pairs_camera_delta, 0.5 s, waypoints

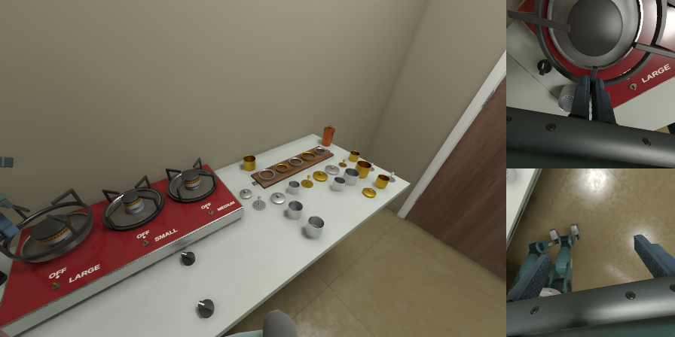R 433 27 268, 0 80 61, 99 7 -8, 110. L -559 141 458, 0 80 60, 96 16 -21, 5. Base. Camera 567, 0 -80 -61

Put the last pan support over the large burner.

R: position x=+1 y=+1 z=-1 | L: position x=-2 y=+16 z=+16 rotation rx=+0.5 ry=-3.9 rz=-2.3 grip=-5 | base forward=+0 left=+0 turn_left=+0.0
